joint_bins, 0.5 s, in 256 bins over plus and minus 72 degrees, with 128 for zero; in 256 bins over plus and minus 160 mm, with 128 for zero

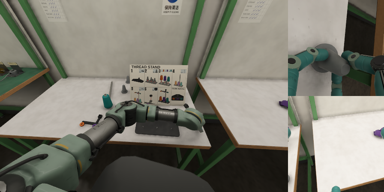R joints 53 108 -47 133 -145 41 -7, 461 -472 356, 94 -3 -34, -20 -86 -47, 142, tips 0 -82 147, 71 41 147, -71 41 147. L joints 67 -2 -88 84 53 -78 -98, 562 -191 49, 57 -38 -73, 61 -40 68, 26, tips 0 18 145, 20 -11 146, -20 -10 146. Torso joints 307. Base. Head 15 40. Camera 106 19 591, 73 20 -65, 26 -97 0

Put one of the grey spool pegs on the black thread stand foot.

128 128 128 128 128 128 128 255 128 128 128 128 128 128 128 128 128 132 140 133 155 145 98 152 20 128 128 129 126 128 127 129 127 127 128 128 128 128 128 128
